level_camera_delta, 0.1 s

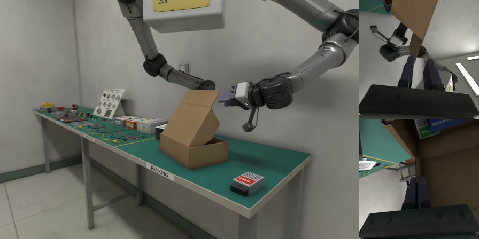R 24 127 938, -68 65 -36, 43 -5 -90, 2. L 160 43 698, -65 15 74, -72 -43 -54, 22. Base. Camera 292, 0 16 99, 100 0 0

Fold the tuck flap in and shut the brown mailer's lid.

R500501501501500498498 L496495521501519521500 B500500500
